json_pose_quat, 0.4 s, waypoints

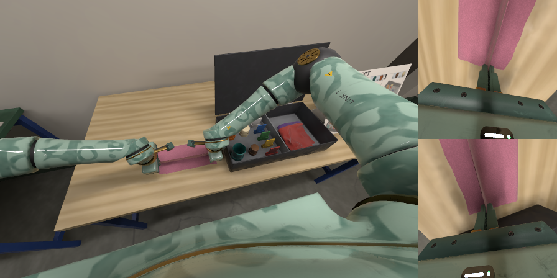R 427 -105 38, 27 -1 -96, 96 -2 27, 2. L 433 138 42, 26 0 -96, -96 2 -26, 2. Base. Head -14 55. Camera 123 -17 603, 56 -14 -82, -24 -97 0
{"right": {"position": [0.427, -0.105, 0.038], "rotation": [0.098, 0.708, 0.694, 0.092], "gripper": 0.002}, "left": {"position": [0.433, 0.138, 0.042], "rotation": [0.094, -0.693, 0.709, -0.094], "gripper": 0.002}, "base": [0.000, 0.000, 0.000], "head": [-0.242, 0.961]}

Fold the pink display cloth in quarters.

{"right": {"position": [0.418, -0.105, 0.029], "rotation": [0.103, 0.707, 0.693, 0.095], "gripper": 0.000}, "left": {"position": [0.425, 0.139, 0.031], "rotation": [0.096, -0.693, 0.708, -0.098], "gripper": 0.000}}
